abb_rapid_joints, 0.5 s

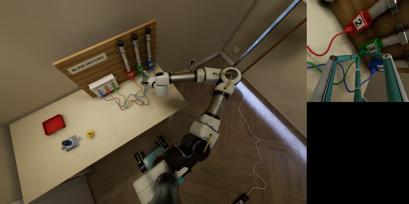R joints 126 67 -121 125 -142 56 -40, 670 -280 72, 82 -3 -57, 25 -88 41, 10, tips 0 -5 199, 20 11 199, -5 3 200. Torso joints 217. Camera 176 -40 911, 30 -20 -93, -56 -83 0
MoveAbsJ [125.9,66.8,-121.5,124.7,-141.9,56.3,-39.5], vmax, fine, tool0;
g_MoveTo 9.6;
Set_thumb [0.0,-5.5,199.2];
Set_index [20.0,11.0,199.3];
Set_middle [-4.5,2.8,199.6];
Set_torso [216.6];

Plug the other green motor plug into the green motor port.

MoveAbsJ [126.0,66.5,-121.3,123.9,-141.4,55.9,-40.0], vmax, fine, tool0;
g_MoveTo 0.0;
Set_thumb [0.0,2.2,195.6];
Set_index [10.4,6.0,196.6];
Set_middle [5.7,-2.5,195.7];
